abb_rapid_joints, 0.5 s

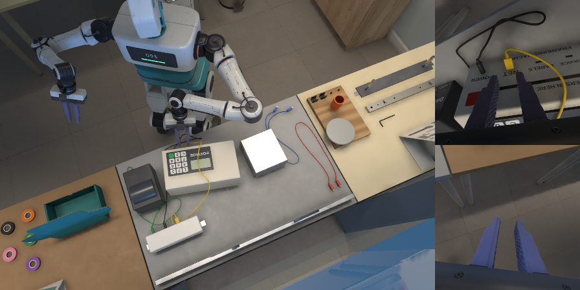R joints 38 68 -22 137 -114 105 40, 409 -332 210, 42 -11 -90, 13 -98 18, 24. L joints 87 43 -96 137 -120 93 112, 385 159 124, 38 8 -92, -29 96 -3, 29. Torso joints 358. Base. Camera 831 436 1458, -33 -9 -94, -21 98 -1
T_ROB_R: MoveAbsJ [38.2,68.2,-22.2,136.9,-114.4,104.8,39.7], vmax, fine, tool0;
T_ROB_R: g_MoveTo 24.1;
T_ROB_L: MoveAbsJ [86.6,43.0,-96.1,136.8,-119.8,92.6,111.5], vmax, fine, tool0;
T_ROB_L: g_MoveTo 29.0;
Set_torso [357.7];
Set_base [0.0,0.0,0.0];

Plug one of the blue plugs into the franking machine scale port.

T_ROB_R: MoveAbsJ [38.1,67.9,-22.0,137.0,-114.5,105.2,39.7], vmax, fine, tool0;
T_ROB_L: MoveAbsJ [97.8,55.3,-84.7,134.6,-98.5,89.8,84.8], vmax, fine, tool0;
T_ROB_L: g_MoveTo 19.8;
Set_base [0.2,0.1,0.0];
